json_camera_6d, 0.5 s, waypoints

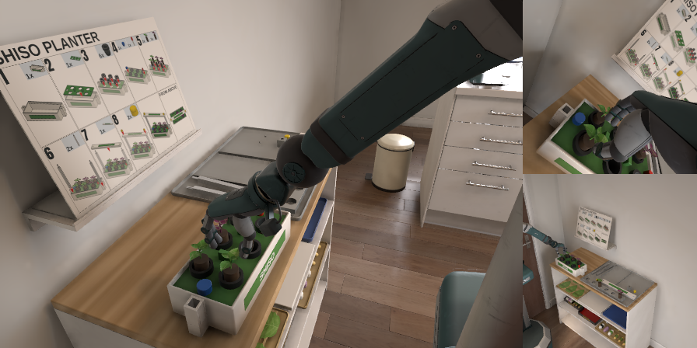R -59 132 626, -4 84 54, -90 -27 35, 45, tips 15 17 124, 21 77 125, 4 77 125. Base. Camera 1438, -4 -86 -51
{"arm": {"position": [-0.059, 0.132, 0.626], "rotation": [-0.437, 0.470, -0.767, -0.898, -0.270, 0.346], "gripper": 0.045, "thumb": [0.015, 0.017, 0.124], "index": [0.021, 0.077, 0.125], "middle": [0.004, 0.077, 0.125]}, "base": [0.000, 0.000, 0.000]}

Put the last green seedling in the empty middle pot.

{"arm": {"position": [-0.058, 0.132, 0.626], "rotation": [-0.434, 0.469, -0.770, -0.900, -0.268, 0.344], "gripper": 0.044, "thumb": [0.015, 0.017, 0.124], "index": [0.021, 0.077, 0.125], "middle": [0.004, 0.077, 0.125]}, "base": [0.062, 0.000, 0.010]}
